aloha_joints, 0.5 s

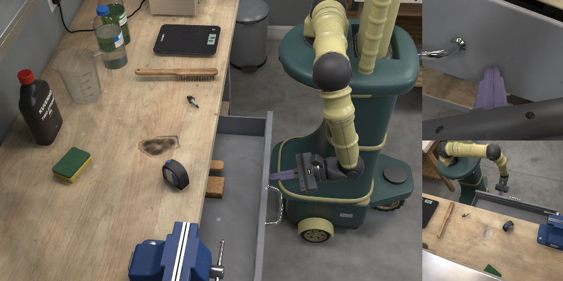R joints -87 75 17 102 86 -93 146, 197 461 756, 97 10 -23, 20 -85 48, 0. Torso joints 629. Camera 204 1360 1895, 13 -67 -74, -99 -13 -5
[-1.515, 1.317, 0.298, 1.775, 1.492, -1.625, 2.542, 0.00, 0.629]

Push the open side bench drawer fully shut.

[-1.316, 1.297, 0.200, 1.788, 1.285, -1.512, 2.508, 0.00, 0.629]
